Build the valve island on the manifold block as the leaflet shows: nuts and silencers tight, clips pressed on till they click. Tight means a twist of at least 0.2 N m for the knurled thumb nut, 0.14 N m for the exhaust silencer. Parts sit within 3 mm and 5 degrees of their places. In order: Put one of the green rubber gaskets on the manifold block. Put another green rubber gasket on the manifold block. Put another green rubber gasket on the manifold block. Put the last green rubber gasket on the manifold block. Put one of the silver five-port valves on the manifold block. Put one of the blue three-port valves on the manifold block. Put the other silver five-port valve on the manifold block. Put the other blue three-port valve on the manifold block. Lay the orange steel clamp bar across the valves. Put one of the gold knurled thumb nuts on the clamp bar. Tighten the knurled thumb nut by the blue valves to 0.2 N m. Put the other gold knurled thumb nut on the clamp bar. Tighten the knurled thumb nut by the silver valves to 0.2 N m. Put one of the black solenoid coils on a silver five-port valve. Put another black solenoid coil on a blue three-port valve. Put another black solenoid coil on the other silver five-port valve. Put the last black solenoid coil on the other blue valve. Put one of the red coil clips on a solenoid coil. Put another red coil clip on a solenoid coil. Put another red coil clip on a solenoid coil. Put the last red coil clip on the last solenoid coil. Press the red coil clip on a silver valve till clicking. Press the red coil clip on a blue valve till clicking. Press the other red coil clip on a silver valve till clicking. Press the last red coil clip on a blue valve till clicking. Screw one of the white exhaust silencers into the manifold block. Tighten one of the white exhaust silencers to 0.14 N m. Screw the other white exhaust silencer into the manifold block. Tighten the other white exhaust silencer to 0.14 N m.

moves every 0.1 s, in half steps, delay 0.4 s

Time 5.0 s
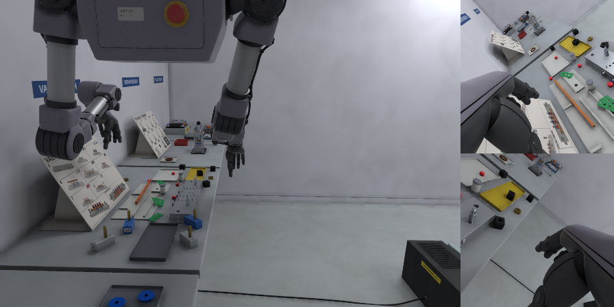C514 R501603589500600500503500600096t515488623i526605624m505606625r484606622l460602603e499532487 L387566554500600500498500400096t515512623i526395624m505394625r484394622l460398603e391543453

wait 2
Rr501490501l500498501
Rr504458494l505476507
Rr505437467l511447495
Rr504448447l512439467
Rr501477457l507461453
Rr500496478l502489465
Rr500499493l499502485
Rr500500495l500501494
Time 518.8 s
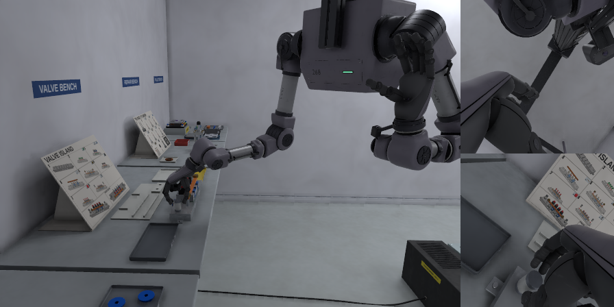C514 R451618538500600500400500498034t515522624i523572625m505571625r489540565l473537559e550562571 L583493429426438473442578478096t515512623i526395624m505394625r484394622l460398603e668546480

Rt500504500i500496500m500495500
Rt500504500i500496500m500495500
Rt500499500i500496500m500495500
Rt500501500i500501500m500499500
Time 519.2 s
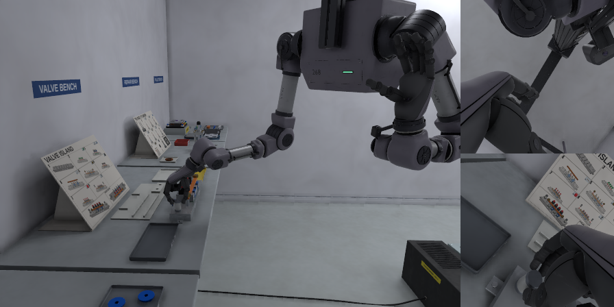C514 R451618539500600500400500498025t515527624i522568625m505566625r489540566l473537559e550562572 L583493429426438473442578478096t515512623i526395624m505394625r484394622l460398603e668546480

Rt501512497i500496499m500496498r500500499l500500499
R500502500t502523492i499491497m500492495r500500497l500500498
R500500500500512500500t503529489i499487496m500488494l500500497
R497500499500528500500r500500497
R497500499500542500500i499486496m500487495r500500497l500500498
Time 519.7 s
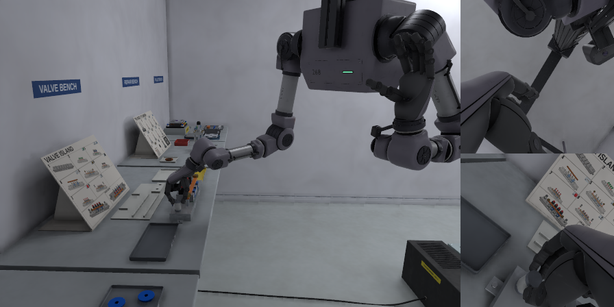C514 R451618539500600500400500498021t515527625i522564625m505562626r489540566l473537559e550562572 L583493429427438473442578478096t515512623i526395624m505394625r484394622l460398603e668546480

R498498501500548500500l500500498
R498500501500552500500r500500497l500500498
R498500501501554502500r500501497l500501498
R498500501501554502500
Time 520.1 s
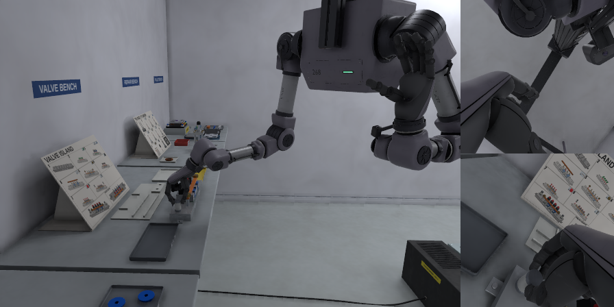C514 R451618539500600500400500508017t515531624i522564625m505561624r489540563l473537556e550562569 L583493429426438473442578478096t515512623i526395624m505394625r484394622l460398603e668546480

R498500501500552500500t504528489r500501498l500501498
R498500501502554499500
R498500501502554499500
R498500501500552500500m500489495r500501499l500501499
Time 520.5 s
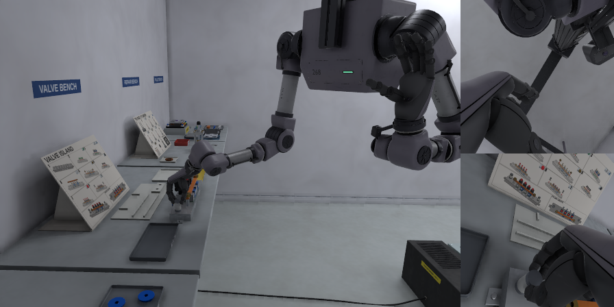C514 R451618539500600500411500546016t514530624i522563625m505560625r489540559l473538554e548562561 L583493429426438473442578478096t515512623i526395624m505394625r484394622l460398603e668546480

R499500503500552500500
R499500503502552499500
R499500503502554499500
R499500503499554498500
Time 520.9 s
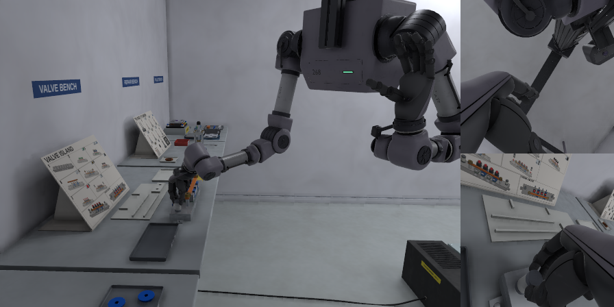C514 R451618539500600500436500577016t514530624i522563625m505560625r488541557l473538552e542561552 L583493429427438473442578478096t515512623i526395624m505394625r484394622l460398603e668546480

R499500503499552498500
R499500503502548499500
R500500504502540499500
R500500504502526499500t506528489r500501499l500501499
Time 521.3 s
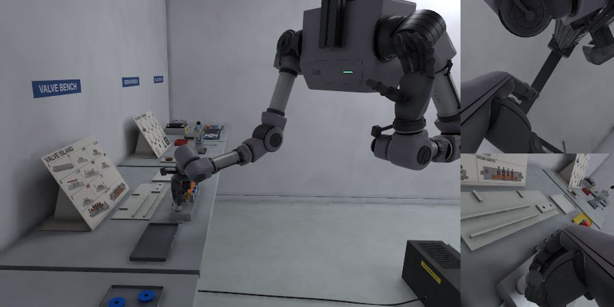C514 R451618538499600500471500596016t514530624i522563625m505560625r488542556l472539551e533558546 L583493429426438473442578478096t515512623i526395624m505394625r484394622l460398603e668546480

R500500504499512498500
R500500504499504498500
hold
hold
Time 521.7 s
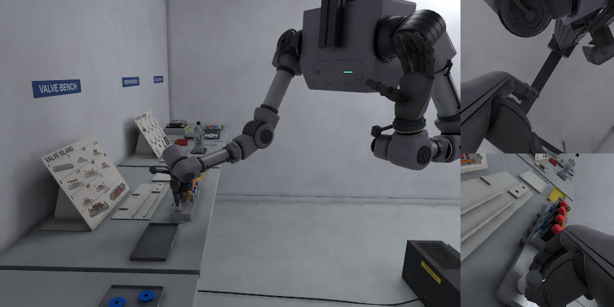C514 R451618538499600500506500600016t514530624i522563625m505560625r488542556l472539551e525554542 L583493429426438473442578478096t515512623i526395624m505394625r484394622l460398603e668546480

Rt502515496i499493498m500494498
R499500503t499500500i500499500m500499500
R499500503500498500500t500499500i500501500m500501500
R498500501500496500500
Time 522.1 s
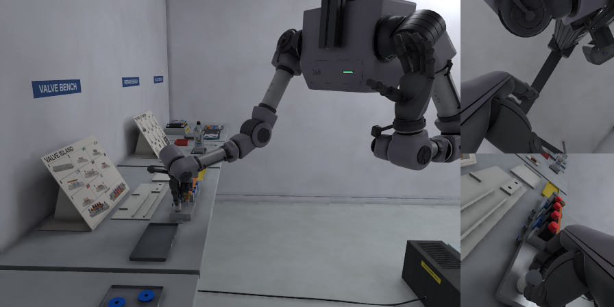C514 R451618538500600500511500599017t516530624i522563625m505560625r488543555l472540551e523553541 L583493429426438473442578478096t515512623i526395624m505394625r484394622l460398603e668546480

R500500500500484500500t501500500i500501500m500501500
R500500500500472500500i500502500m500501500
R500500500500468500500t500496500i500505500m500505500r500500501
R500500500500472500500t500494499i501507500m500510500r500498505l500499504
R500500500500484500500t499495499i500505500m500508500r500499505
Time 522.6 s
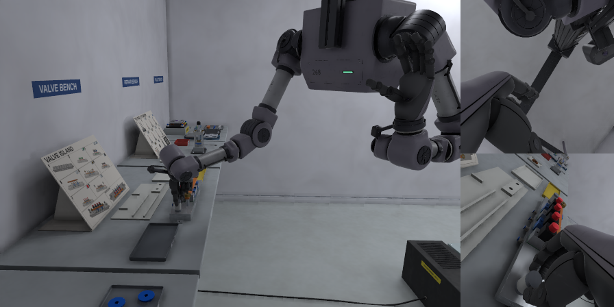C514 R451618539500600500509500600021t515527625i522564625m505562625r488543555l472540551e523553541 L583493429426438473442578478096t515512623i526395624m505394625r484394622l460398603e668546480

Rt500498500r500499505l500499504
Rr500499505l500499504
Rt500501500r500499505l500499504
Rt500503500i500498500m500498500r500499504l500499504
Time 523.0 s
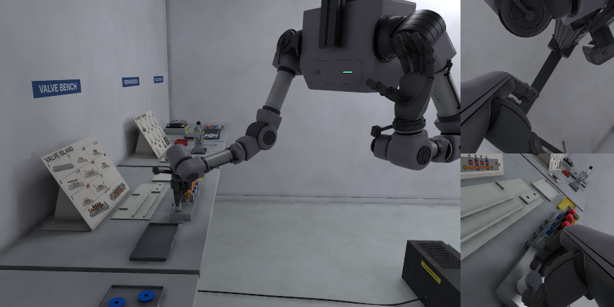C514 R451618539500600500487500599031t516523624i523570625m505569625r488542558l472540553e528556543 L583493429426438473442578478096t515512623i526395624m505394625r484394622l460398603e668546480

R502502499501498502500t500506500i499495500m500495500
Rm500495500
Rt500505500i499494500m500495500
R498500501498500501500t500505500i499494500m500495500
